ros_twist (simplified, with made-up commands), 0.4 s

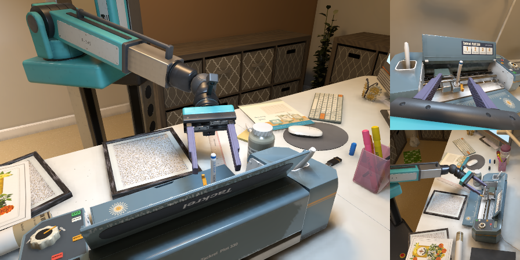R 451 711 116, 87 36 -33, 38 -92 0, 81. Camera 919 828 473, -83 -29 -49, -31 95 -3

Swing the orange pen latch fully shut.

twist: {linear: {x: -0.008, y: 0.009, z: -0.045}, angular: {x: -0.03, y: 0.08, z: -0.29}}
gripper: {position: 0.081}
